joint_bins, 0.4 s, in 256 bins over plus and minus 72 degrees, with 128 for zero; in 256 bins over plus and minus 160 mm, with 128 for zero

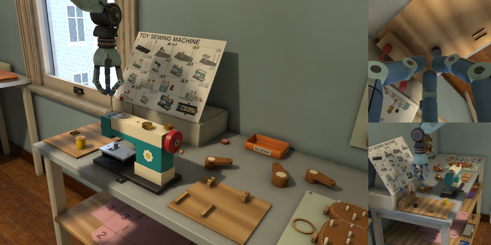R joints -6 32 84 0 57 -106, 544 64 160, -1 2 -100, -37 93 2, 8, tips 0 -13 145, 10 6 144, -10 6 144. Torso joints 271. Base. Camera -86 -706 435, 76 53 -37, 59 -81 5

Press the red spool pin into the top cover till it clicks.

133 151 94 127 138 112 28 128 129 128 128 127 127 128 127 127 128 128 128 128
